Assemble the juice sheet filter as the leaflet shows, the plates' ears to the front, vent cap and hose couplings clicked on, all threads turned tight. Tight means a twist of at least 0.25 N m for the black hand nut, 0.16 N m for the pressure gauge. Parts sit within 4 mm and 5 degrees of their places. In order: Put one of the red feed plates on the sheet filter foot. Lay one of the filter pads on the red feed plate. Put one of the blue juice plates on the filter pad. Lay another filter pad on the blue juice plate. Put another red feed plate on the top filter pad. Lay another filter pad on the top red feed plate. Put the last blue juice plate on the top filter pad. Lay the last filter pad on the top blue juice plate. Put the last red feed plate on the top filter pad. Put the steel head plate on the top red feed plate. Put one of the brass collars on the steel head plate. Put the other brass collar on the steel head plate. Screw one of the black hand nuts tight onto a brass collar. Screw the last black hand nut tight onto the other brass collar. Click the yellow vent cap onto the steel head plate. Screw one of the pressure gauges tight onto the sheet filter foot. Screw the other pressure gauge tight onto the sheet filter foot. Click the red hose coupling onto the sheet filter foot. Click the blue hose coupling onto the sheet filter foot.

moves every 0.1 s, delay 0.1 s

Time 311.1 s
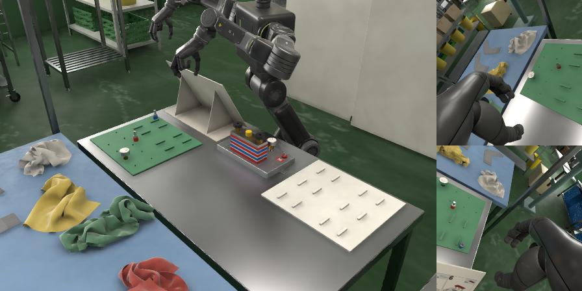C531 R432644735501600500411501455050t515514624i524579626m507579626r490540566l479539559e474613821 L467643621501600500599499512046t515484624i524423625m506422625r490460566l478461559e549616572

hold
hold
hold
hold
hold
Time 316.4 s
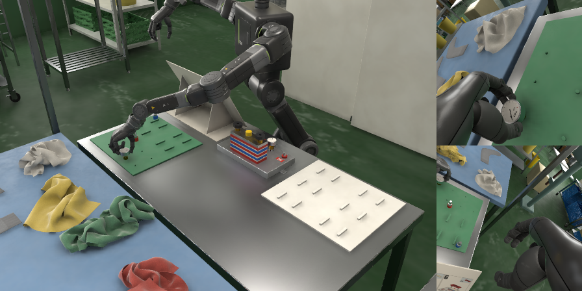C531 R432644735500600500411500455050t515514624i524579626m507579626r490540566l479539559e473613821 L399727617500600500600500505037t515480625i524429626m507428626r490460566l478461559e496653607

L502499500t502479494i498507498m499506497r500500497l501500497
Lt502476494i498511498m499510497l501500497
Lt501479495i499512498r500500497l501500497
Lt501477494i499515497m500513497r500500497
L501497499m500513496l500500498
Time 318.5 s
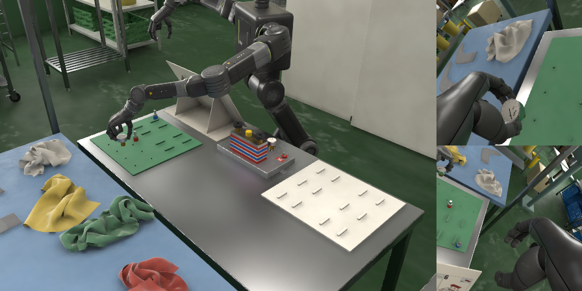C531 R432644735500600500411500455050t515514624i524579626m507579626r490540566l479539559e473613821 L399709617500600500600500505034t515477624i524429625m506428625r490458556l478458551e498643600

hold
hold
B500500502
B500500508
B499500518
B498500527
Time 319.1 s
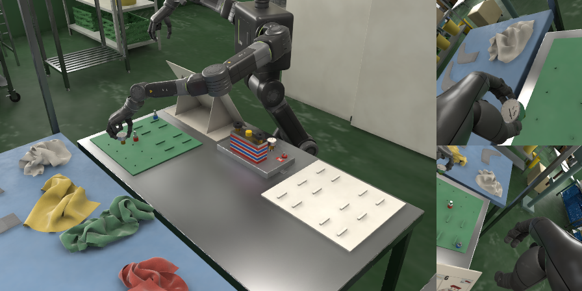C531 R431644733500600500412500453050t515514624i524579626m507579626r490540566l479539559e470613819 L401708615500600500600500507034t515477624i524429625m506428625r490458556l478458551e501643599

L502498499 B497500536
B497500544
B497500551
B496500558
B495500565
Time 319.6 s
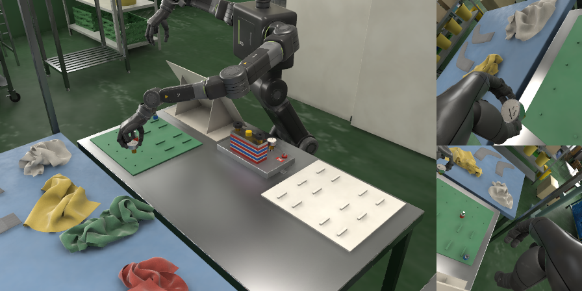C531 R430644715500600500420500440050t515514624i524579626m507579626r490540566l479539559e453613805 L419708593500600500597500523034t515477624i524429625m506428625r490458556l478458551e522643594

B495500571
B495500574
B495500577
B495500579
B495500580
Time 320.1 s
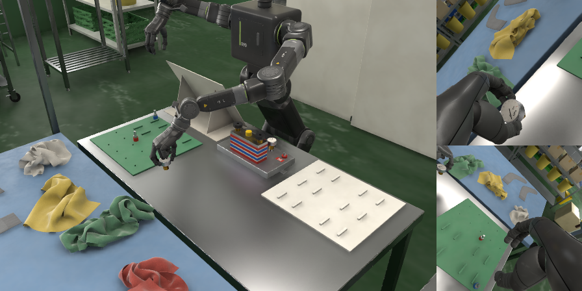C531 R435644684500600500440500420050t515514624i524579626m507579626r490540566l479539559e432613776 L458708564500600500587500549034t515477624i524429625m506428625r490458556l478458551e558643593

B495500580
B495500579
B495500577
B495500573
B495500568
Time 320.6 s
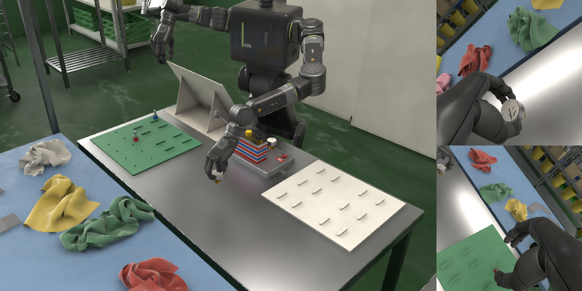C531 R449644653500600500467500406050t515514624i524579626m507579626r490540566l479539559e419613741 L507708546500600500569500572034t515477624i524429625m506428625r490458556l478458551e594643603

B495500563
B496500557
B497500549
B497500542
B498500533
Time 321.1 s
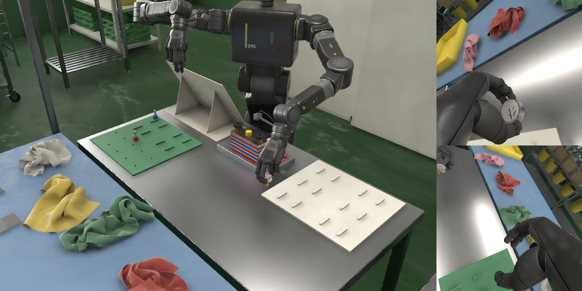C531 R466644635500600500488500401050t515514624i524579626m507579626r490540566l479539559e417613715 L545708542500600500552500586034t515477624i524429625m506428625r490458556l478458551e616643616

B499500524
B499500515
hold
hold
hold
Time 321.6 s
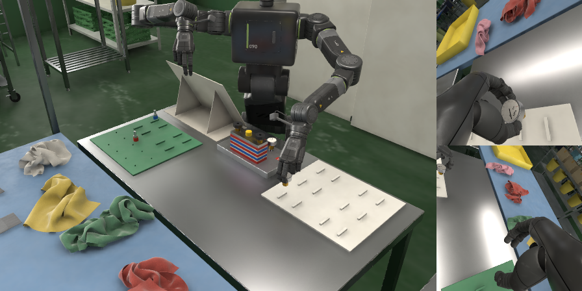C531 R471644630500600500494500400050t515514624i524579626m507579626r490540566l479539559e417613709 L556708543500600500546500589034t515477624i524429625m506428625r490458556l478458551e621643620

hold
hold
L503492516500503500500
L504485533500506500500
L507479545500510500500t503476493i498514497m500511497r500499500
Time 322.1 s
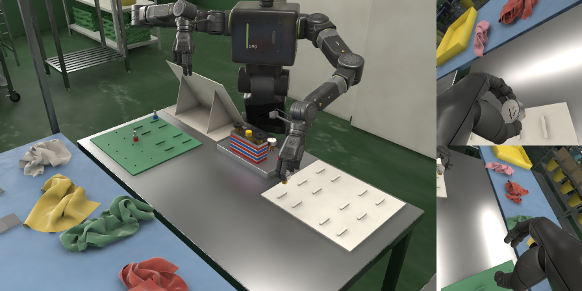C531 R471644630500600500494500400050t515514624i524579626m507579626r490540566l479539559e417613709 L557706548500600500549500587034t515477624i524429625m506428625r490458556l478458551e627642621

L507478550500514500500
L508479553500516500500e540486514
L507481554501517500500
L507483555501517500500
L507485555501517500500
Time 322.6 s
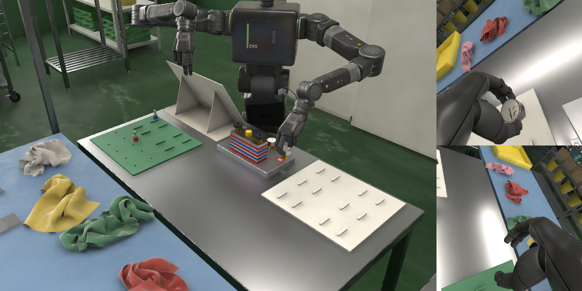C531 R471644630500600500494500400050t515514624i524579626m507579626r490540566l479539559e417613709 L560695578500600499573500569034t516477624i524429626m506428625r490457556l478458551e646636628

L508488556501517500500
L507491556501517500500
L502493557501517500500e518494513
L495493557501517500500
L487493555501517500500
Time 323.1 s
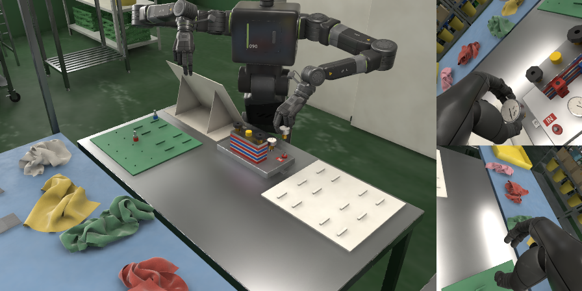C531 R471644630500600500494500400050t515514624i524579626m507579626r490540566l479539559e417613709 L561692603500600499588500547034t516477624i524429626m506428625r490457556l478458551e657634636

L480494553501517500500
L473494550501517500500
L468495547501516500500
L466499544500516500500e471503480
L467506541500516501500
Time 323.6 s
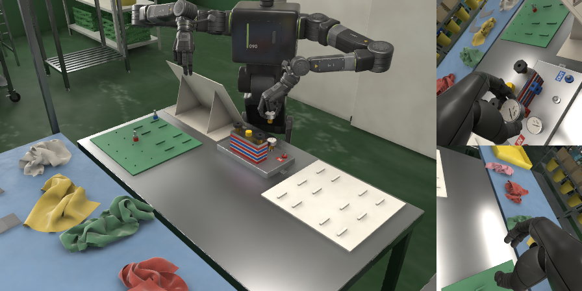C531 R471644630500600500494500400050t515514624i524579626m507579626r490540566l479539559e417613709 L547690628501600500598500519034t516477624i524429626m506428625r490457556l478458551e649635630

L474522533501516501500
L482536523501516500500
L492543511500515500500
L498543504500514501500t501476493i498514496
L501537500500509501500
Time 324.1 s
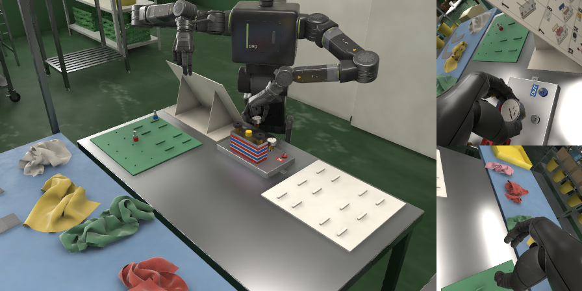C531 R471644630500600500494500400050t515514624i524579626m507579626r490540566l479539559e417613709 L539708638500600500600500492034t515477624i524429626m506428625r490457556l478458551e639645626

L501528500500504501500e496509501
L501515501e497505501
L501504501
hold
hold
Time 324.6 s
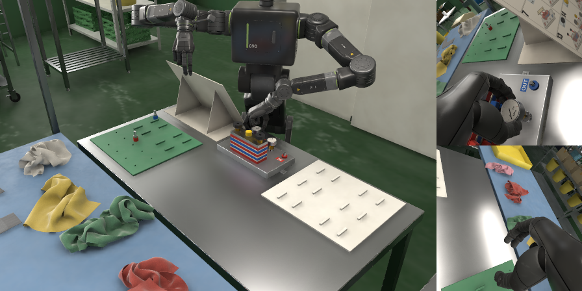C531 R471644630500600500494500400050t515514624i524579626m507579626r490540566l479539559e417613709 L539715638500600500599500488034t515477624i523429625m506428625r490457556l478458551e638648627

hold
L501501500
L501503500
L501504501
L501504501
L501504500
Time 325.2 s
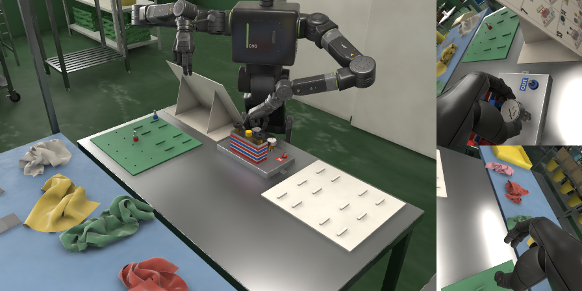C531 R471644630500600500494500400050t515514624i524579626m507579626r490540566l479539559e417613709 L539717638500600500599500488034t515477624i523429625m506428625r490457556l478458551e638649627

L500504500
L500503501
L501503501
hold
hold
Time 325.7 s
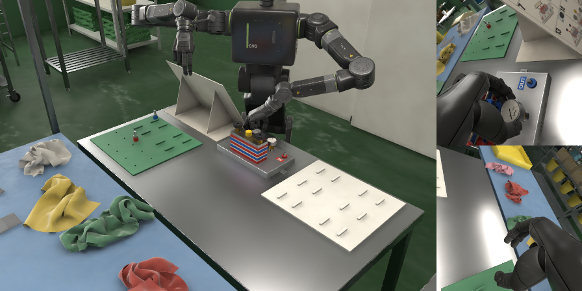C531 R471644630500600500494500400050t515514624i524579626m507579626r490540566l479539559e417613709 L539719638500600500599500488034t515478624i523429625m506429625r490457556l478458551e637650627

hold
L501501500500515499500e489483490
L501501500499530499500
L501501499499537500500
L501501499500540500500
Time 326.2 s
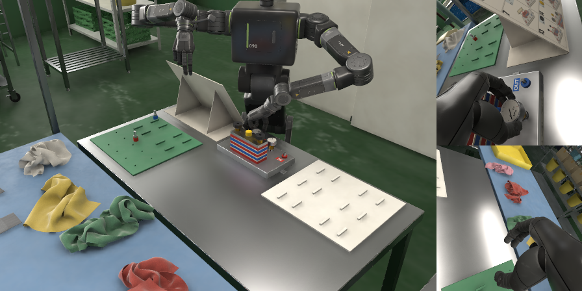C531 R471644630500600500494500400050t515514624i524579626m507579626r490540566l479539559e417613709 L539719638500600499590499457034t516478624i523429625m506429625r490457556l478458551e632644623

L501500500501542500500t500480495i499511498m501508498
L500499501501530500500t500492498i499504499m500503499
L499499502t500501500i500499500m499500500
L498499504500503500500t500501500m499499500
L496498505t499501500i500498500m500498500
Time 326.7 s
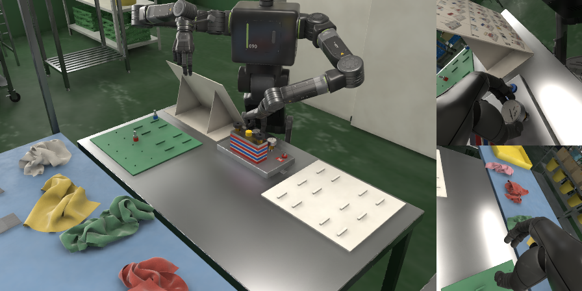C531 R471644630500600500494500400050t515514624i524579626m507579626r490540566l479539559e417613709 L538719639500600500566500425038t516481624i523428625m505428625r490457556l478458551e624646621

L489498504t499500500i500497500m500497500
L482499501t499502500i500495500m500494500r500500501l500500501
L479499503t498500499i500495500r500503503l500502504
L480499509m501496500r500502506l500501503
L485499515t499494499r500501504l501502505
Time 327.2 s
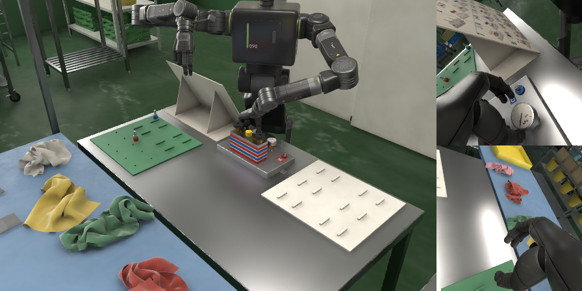C531 R471644630500600500494500400050t515514624i524579626m507579626r490540566l479539559e417613709 L530719640500600500565500424055t513492624i523422625m506421625r490459560l478460554e617647620

L491499520t501491500r500500503l500500503
L500499522t503491500r500500502l500500503e497498499
L508499522t506491500r500500502l500500502e504496499
L516500517t509495500r500500502
L521501510t510500501r500500502l501500501
